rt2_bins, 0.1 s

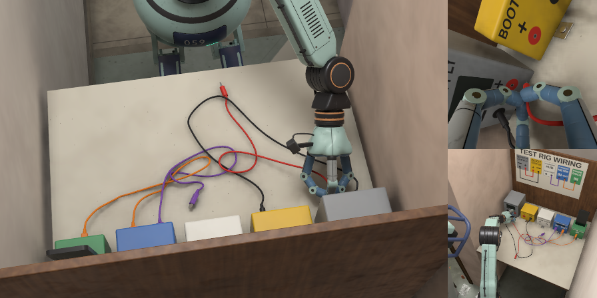R 634 188 40, 80 -11 -59, -58 9 -81, 0, tips 0 -6 131, 10 0 133, -7 4 132. Base. Camera 1126 -98 1328, -44 6 -90, 16 99 -1

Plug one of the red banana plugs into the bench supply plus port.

0 124 128 127 129 130 128 255 128 128 128 128 128 128 128 128 128 128 128 128
